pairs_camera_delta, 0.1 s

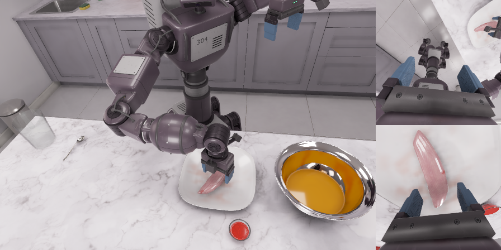R 103 163 827, 10 71 69, 81 35 -47, 76. L 294 -298 747, 10 71 70, -83 45 -33, 94. Camera 753, -10 -71 -70

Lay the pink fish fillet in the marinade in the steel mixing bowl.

R: position x=+1 y=+0 z=+1 rotation rx=+0.0 ry=+0.0 rz=-0.2 | L: position x=+0 y=+0 z=+0
